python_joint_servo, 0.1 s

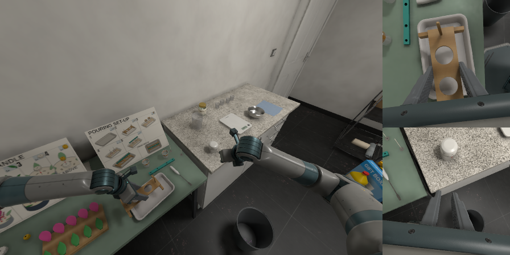R joints 38 45 -51 133 36 -99 63, 536 -227 1050, 46 2 -89, 2 -100 -1, 24. L joints 65 56 -103 126 46 -55 32, 463 206 936, 22 -26 -94, -78 -63 0, 57. Torso joints 905. Base. Head -6 41. Camera 139 -9 1638, 75 -7 -66, -10 -100 0
right.servo_j([0.656, 0.785, -0.891, 2.329, 0.631, -1.725, 1.104])
right.gripper.move(0.024)
left.servo_j([1.130, 0.975, -1.805, 2.205, 0.796, -0.958, 0.550])
left.gripper.move(0.057)
torso.move(0.905)
base.move(0.000, 0.000, 0.000)
head.move(-0.100, 0.720)

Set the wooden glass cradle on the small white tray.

left.servo_j([1.110, 0.964, -1.807, 2.191, 0.776, -0.951, 0.559])
left.gripper.move(0.047)
